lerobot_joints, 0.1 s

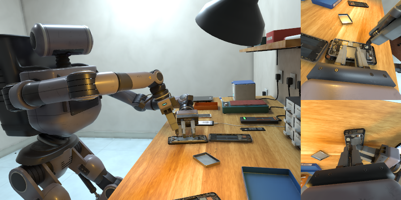R joints 96 10 -97 74 82 -75 49, 557 -19 72, 32 7 -95, -28 96 -2, 13. L joints 57 11 -40 52 -87 66 -67, 607 20 25, 15 -86 -49, -99 -17 -1, 28. Torso joints 225. Camera 729 -835 339, -30 94 -18, 95 29 -9
{"right_j1.pos": 96.0, "right_j2.pos": 9.7, "right_j3.pos": -96.5, "right_j4.pos": 73.7, "right_j5.pos": 82.2, "right_j6.pos": -74.7, "right_j7.pos": 49.3, "right_grip.pos": 14, "left_j1.pos": 57.2, "left_j2.pos": 11.2, "left_j3.pos": -40.3, "left_j4.pos": 51.6, "left_j5.pos": -87.2, "left_j6.pos": 66.2, "left_j7.pos": -67.0, "left_grip.pos": 30, "t1.pos": 224.8}

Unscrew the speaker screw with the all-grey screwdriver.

{"right_j1.pos": 94.4, "right_j2.pos": 12.8, "right_j3.pos": -94.9, "right_j4.pos": 72.8, "right_j5.pos": 87.1, "right_j6.pos": -71.0, "right_j7.pos": 22.7, "right_grip.pos": 3, "left_j1.pos": 57.2, "left_j2.pos": 10.9, "left_j3.pos": -40.7, "left_j4.pos": 50.6, "left_j5.pos": -87.6, "left_j6.pos": 66.2, "left_j7.pos": -67.2, "left_grip.pos": 30, "t1.pos": 224.3}
